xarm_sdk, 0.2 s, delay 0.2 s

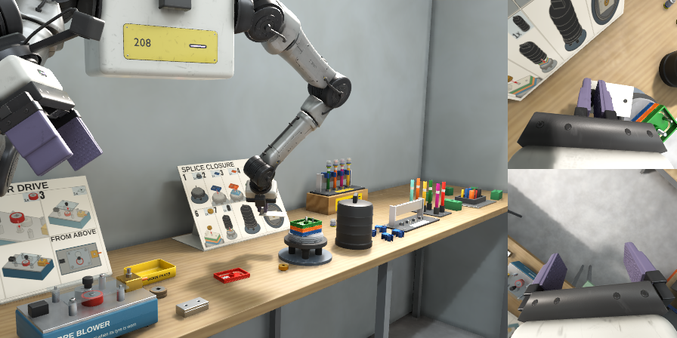R 545 -285 438, 34 46 -82, 88 -46 10, 94. L -240 423 148, -52 39 -76, 60 80 0, 9. Base. Camera 1092 -363 502, -86 48 -15, 49 87 1
right.set_servo_cartesian([545.4, -284.8, 437.8, 172.8, -34.4, 66.5])
right.set_gripper_position(850)
left.set_servo_cartesian([-240.3, 422.5, 148.4, -180.0, -40.2, 143.1])
left.set_gripper_position(82)
base.move(0.0, 0.0, 0.0)

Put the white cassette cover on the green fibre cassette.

right.set_servo_cartesian([545.4, -284.7, 437.8, 172.8, -34.4, 66.5])
left.set_servo_cartesian([-176.9, 445.0, 163.5, -180.2, -40.2, 168.4])
left.set_gripper_position(57)
base.move(-0.1, 0.2, 0.0)
